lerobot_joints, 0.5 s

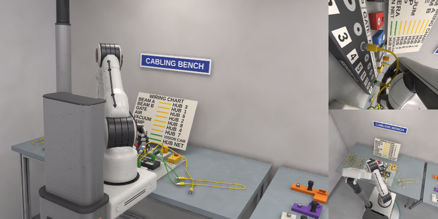R joints -50 35 116 -90 92 55, 456 132 81, -14 -84 -52, 99 -16 0, 0, tips 23 50 155, 26 80 157, 9 64 89, -15 62 79, -31 60 71. Torso joints 573. Base. Camera -860 -716 671, 85 48 -22, 51 -86 6
{"j1.pos": -50.2, "j2.pos": 35.2, "j3.pos": 116.4, "j4.pos": -89.8, "j5.pos": 91.5, "j6.pos": 55.4, "grip.pos": 0, "thumb_x.pos": 23.1, "thumb_y.pos": 50.5, "thumb_z.pos": 154.8, "index_x.pos": 26.3, "index_y.pos": 79.9, "index_z.pos": 156.8, "middle_x.pos": 8.8, "middle_y.pos": 64.3, "middle_z.pos": 88.7, "ring_x.pos": -14.8, "ring_y.pos": 61.7, "ring_z.pos": 78.6, "little_x.pos": -31.5, "little_y.pos": 59.8, "little_z.pos": 71.3, "t1.pos": 572.6, "forward.pos": 0.0, "left.pos": 0.0, "turn_left.pos": 0.0}

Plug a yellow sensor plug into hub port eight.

{"j1.pos": -50.7, "j2.pos": 40.4, "j3.pos": 113.6, "j4.pos": -94.4, "j5.pos": 95.8, "j6.pos": 57.9, "grip.pos": 0, "thumb_x.pos": 25.8, "thumb_y.pos": 63.0, "thumb_z.pos": 149.1, "index_x.pos": 28.2, "index_y.pos": 68.3, "index_z.pos": 151.1, "middle_x.pos": 8.8, "middle_y.pos": 64.2, "middle_z.pos": 88.4, "ring_x.pos": -14.4, "ring_y.pos": 61.4, "ring_z.pos": 78.8, "little_x.pos": -30.7, "little_y.pos": 59.6, "little_z.pos": 71.6, "t1.pos": 572.6, "forward.pos": 0.0, "left.pos": 0.0, "turn_left.pos": 0.0}
